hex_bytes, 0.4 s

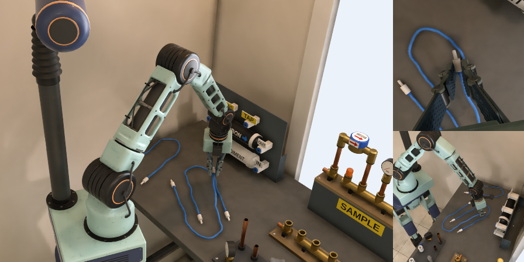R 136 1159 1448, 0 98 17, 100 0 -3, 12. Base. Camera 1226, 4 56 82, 100 -6 0

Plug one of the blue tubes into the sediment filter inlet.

72EA577396EB7F0DC9FFF800800800
